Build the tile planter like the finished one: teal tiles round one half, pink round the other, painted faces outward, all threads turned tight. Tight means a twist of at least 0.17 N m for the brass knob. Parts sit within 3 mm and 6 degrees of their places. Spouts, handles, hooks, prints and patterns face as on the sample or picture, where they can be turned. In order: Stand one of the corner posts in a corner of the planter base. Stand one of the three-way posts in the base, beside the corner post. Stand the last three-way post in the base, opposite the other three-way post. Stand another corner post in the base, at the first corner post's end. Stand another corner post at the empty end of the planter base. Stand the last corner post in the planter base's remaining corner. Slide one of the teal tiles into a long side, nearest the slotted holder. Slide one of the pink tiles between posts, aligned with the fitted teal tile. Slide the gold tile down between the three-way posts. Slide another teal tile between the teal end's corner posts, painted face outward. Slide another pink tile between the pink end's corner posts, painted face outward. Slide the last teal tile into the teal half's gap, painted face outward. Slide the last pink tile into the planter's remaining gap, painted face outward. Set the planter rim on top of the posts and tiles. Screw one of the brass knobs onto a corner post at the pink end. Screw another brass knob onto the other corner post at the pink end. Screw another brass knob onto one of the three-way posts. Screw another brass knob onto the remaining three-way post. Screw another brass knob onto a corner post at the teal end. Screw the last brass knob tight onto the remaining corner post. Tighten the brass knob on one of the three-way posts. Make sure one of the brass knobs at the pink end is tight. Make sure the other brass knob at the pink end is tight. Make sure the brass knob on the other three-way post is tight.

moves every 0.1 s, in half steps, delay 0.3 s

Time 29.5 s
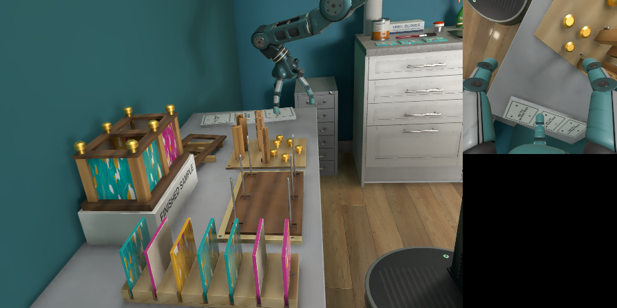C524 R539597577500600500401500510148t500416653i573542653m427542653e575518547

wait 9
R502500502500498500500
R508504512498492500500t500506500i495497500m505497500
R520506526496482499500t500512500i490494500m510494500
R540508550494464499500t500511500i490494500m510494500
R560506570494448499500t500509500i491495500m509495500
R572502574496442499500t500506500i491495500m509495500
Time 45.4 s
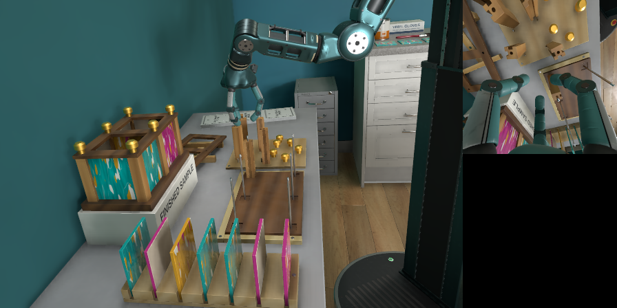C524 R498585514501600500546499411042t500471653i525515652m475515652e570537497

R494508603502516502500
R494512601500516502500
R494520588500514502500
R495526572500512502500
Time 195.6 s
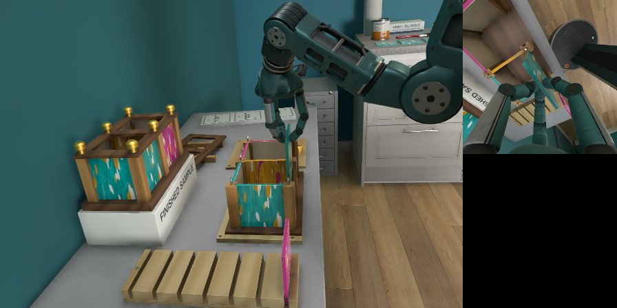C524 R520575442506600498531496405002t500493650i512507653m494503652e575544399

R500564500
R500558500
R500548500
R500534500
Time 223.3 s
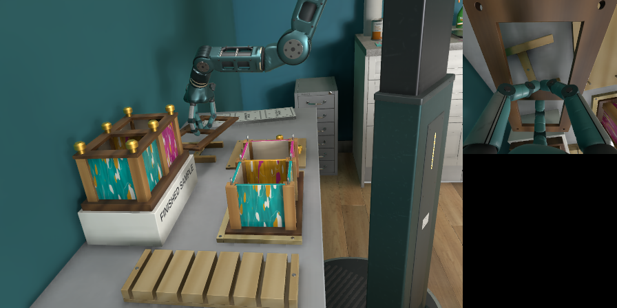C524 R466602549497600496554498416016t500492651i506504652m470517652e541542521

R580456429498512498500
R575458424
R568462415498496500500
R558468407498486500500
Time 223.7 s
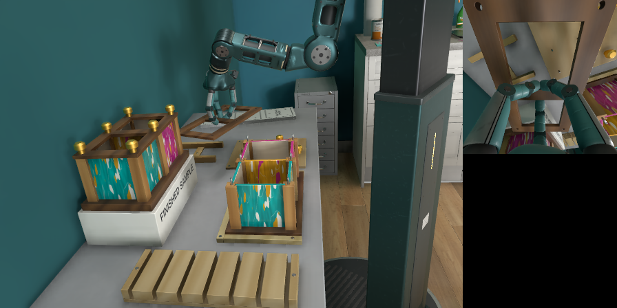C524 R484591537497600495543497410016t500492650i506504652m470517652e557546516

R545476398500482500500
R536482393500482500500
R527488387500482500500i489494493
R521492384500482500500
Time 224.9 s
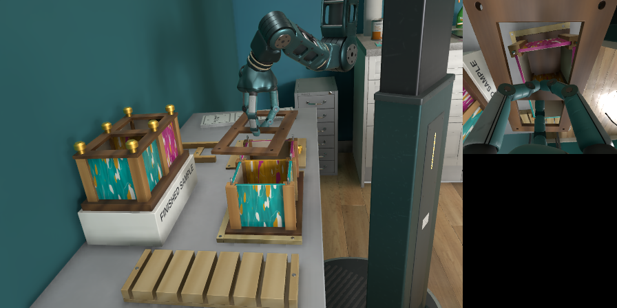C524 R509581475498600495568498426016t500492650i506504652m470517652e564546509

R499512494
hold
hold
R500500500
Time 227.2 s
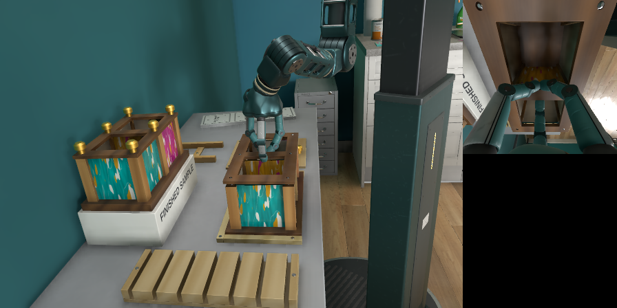C524 R510592464498600494575498434016t500492650i506504652m470517652e564546507

hold
hold
hold
R500502500i491495495m514492495
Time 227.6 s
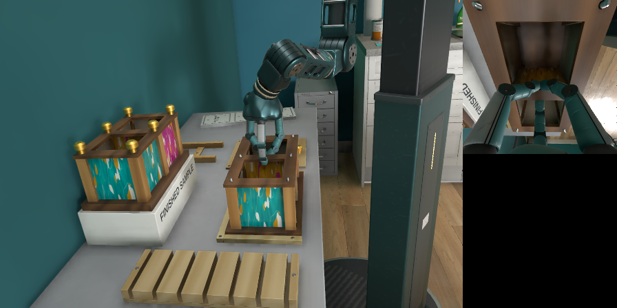C524 R510594464498600494575498434016t500492650i506504652m471517652e564546508

Rt500503499i496498498m507496499
Rt500499500i501500500m500500501
Rm499500500
Rt500498500i501501500m499501500
Rt500498500i502501500m499501499
Rt500496500i504502500m497502499
Rt500484501i515509500m492505500
Rt500479501i522513500m488507500
Rt500479501i521512500m487507500
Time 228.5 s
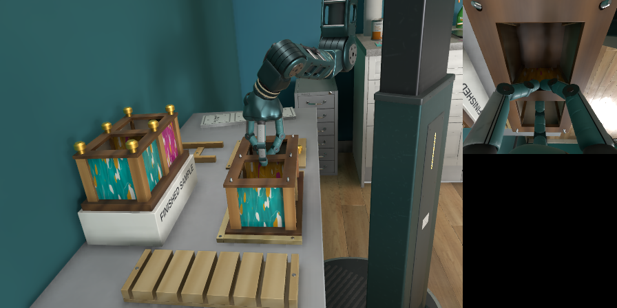C524 R510594464498600494575498434021t500490651i508505652m468518653e564546508

Rt500487501m493504500
Ri506503500m498501500
Rt500497500m501499500
Rm503498500
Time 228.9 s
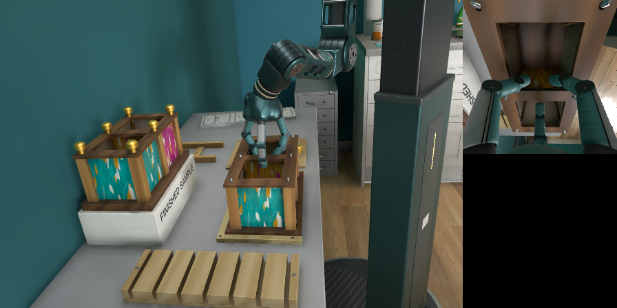C524 R510594464498600494575498434057t500470652i527515652m457525652e564546508

Rm504498500
Rm504498500
Rm504498500
Rm504498500
Rm504497500
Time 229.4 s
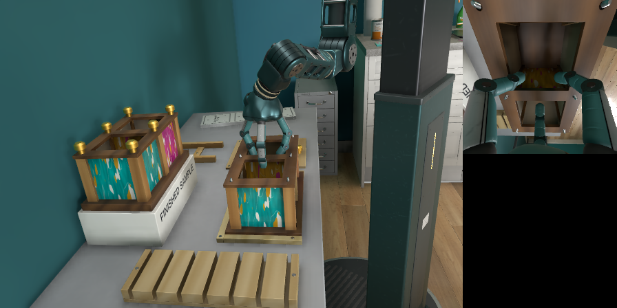C524 R510594464498600494575498434066t500463652i532518652m457525652e564546508

Rm505497500
Rm505497500
Rm504497500
Rm503498500
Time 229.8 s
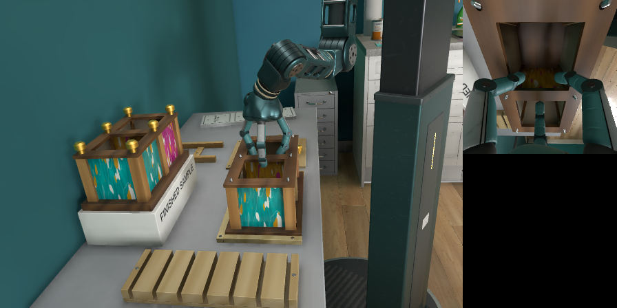C524 R510594464498600494575498434063t500463652i532519652m461522652e564546508

hold
R500498500
hold
R500498500
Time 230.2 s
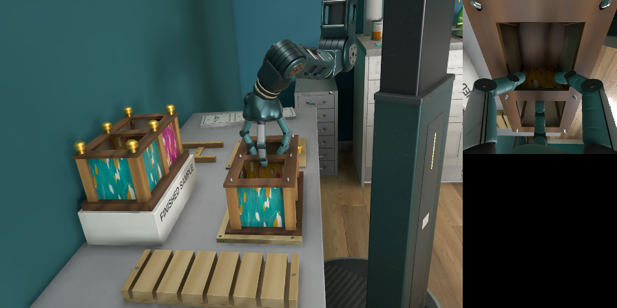C524 R510594464498600494575498434059t500463652i532519652m467519653e564546508

R500490500
R500478500
R496462509500504500500
R492450523500512498500t500501500m501499500
R484456544502522498500t500505500i497498500m504497500
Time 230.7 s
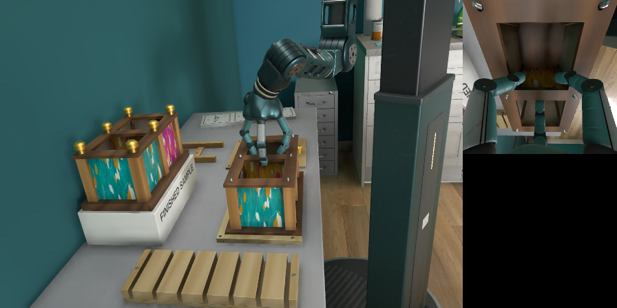C524 R510593464498600494575498434058t500463652i532519652m467519653e564546508

R476476565503532496500
R471492582503536496500t500505500i497498500m504497500
R467500590505538497500t500504500i497498500m504497500
R467504592505538497500i497498500
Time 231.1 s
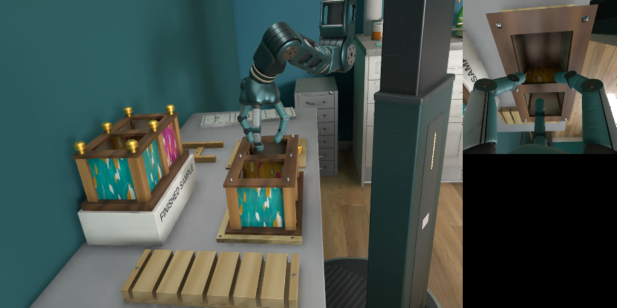C524 R508585469498600494570498428056t500464652i532518652m468518653e563546507

R469506594505538497500i497498500
R468508596504536499500t500503499i497498499m504498498
R466508598504536499500t500500501i501500500m501500500
R466508596504536499500t500501500i499500500m502499500
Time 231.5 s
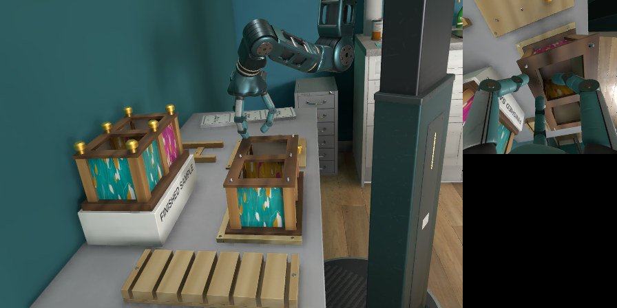C524 R502584487499600497548497412045t500470652i528516652m473515653e562546509

R469506590504532501500t500504499i495497499m505497499
R477506569504522501500t500499500i499500501m499500501
R486504544502512500500t500499501m498501501
R492500519502506500500t500498501
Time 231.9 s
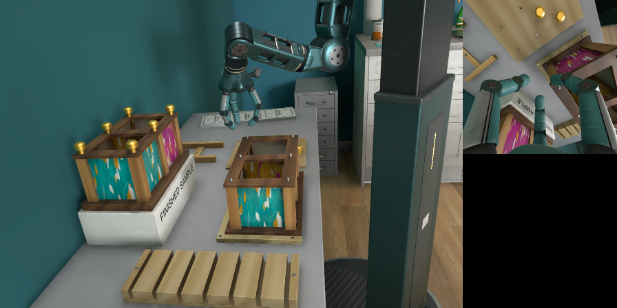C524 R495586507501600498524498403042t500471653i526515652m475514652e559546511

hold
R500500500
hold
hold
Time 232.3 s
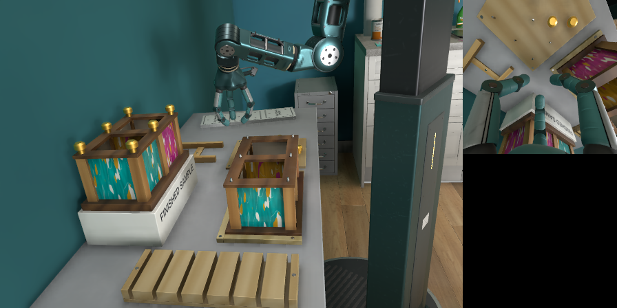C524 R491586517500600499513499401041t500471653i525514652m475514653e556546512

hold
B499500498
B491500488
B479501470
B467501452
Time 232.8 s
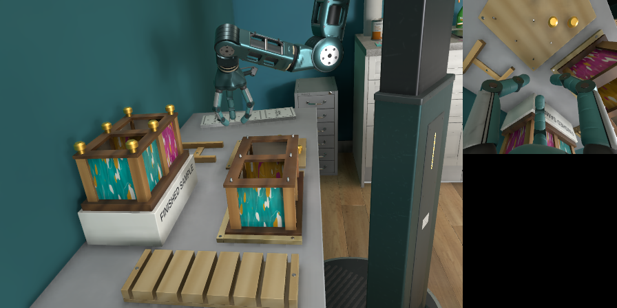C524 R491586517500600500512500401041t500471653i525515653m475514653e556546512

R509496496 B459502440
B454503435
B454503433
B459502441
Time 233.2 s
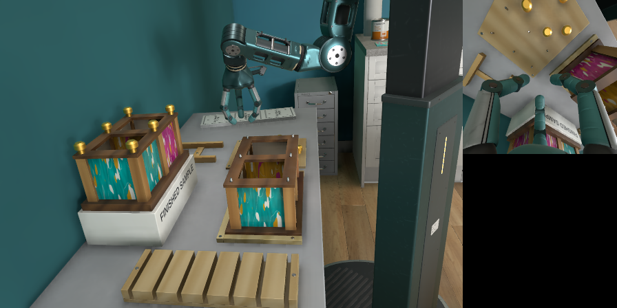C524 R499587520501600500503500400041t500471653i525515653m475514653e562546509

B468501455
B480501471
B490500487
R495502503 B488500492
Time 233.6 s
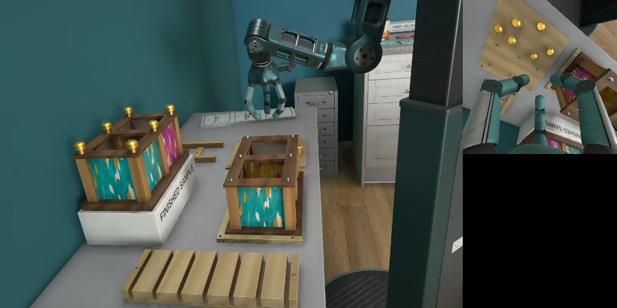C524 R517586520500600500485500401041t500471653i525515653m475514653e576546499

B474501487
B458501478
R508494489 B447502473
B443502472
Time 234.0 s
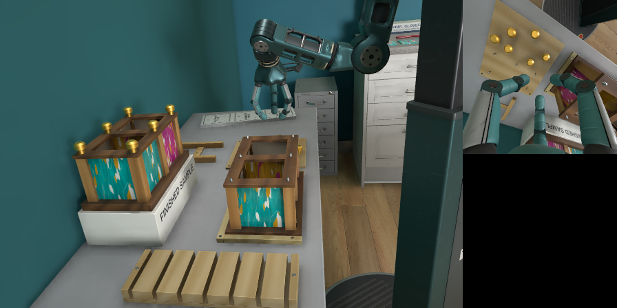C524 R521587520501600500480500402041t500471653i525515653m475514653e581546494

B448502474
B459501480
B475501488
hold
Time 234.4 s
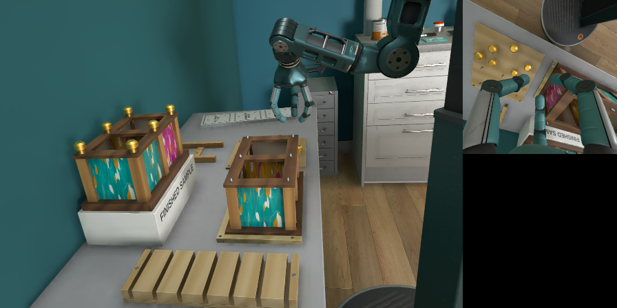C524 R535586505500600500472500404041t500471653i525515653m475514653e591546479

hold
hold
hold
hold
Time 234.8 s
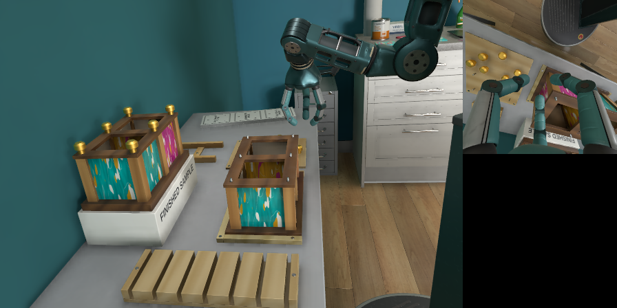C524 R540586499500600500470500405041t500471653i525515653m475514653e596546468

hold
hold
hold
R498506514500498500500
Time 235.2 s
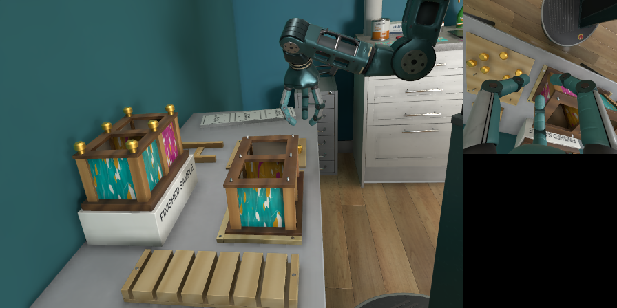C524 R540586500500600500470500405041t500471653i525515653m475514653e596546469

R497512528500496500500
R497522552500490498500
R493532572500486498500
R491538586500484500500
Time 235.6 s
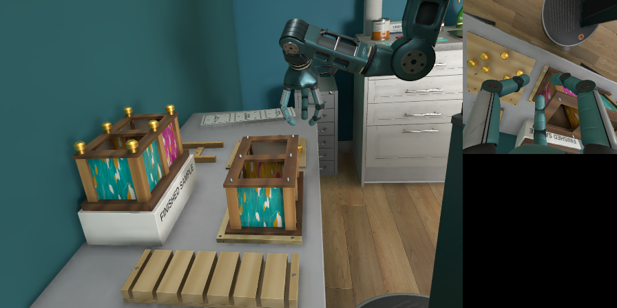C524 R539587502500600500470500404041t500471653i525515653m475514653e596546469

R490540590500482500500
R491542592502480500500
R493542592502478500500
R494546590502476502500
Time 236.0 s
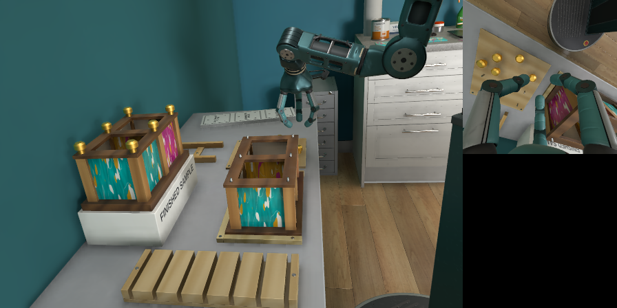C524 R538594517501600499480500402041t500471653i525515653m475514653e594545472

R493548586502476502500
R493550572502478502500
R494548558502482502500
R498540532502488502500
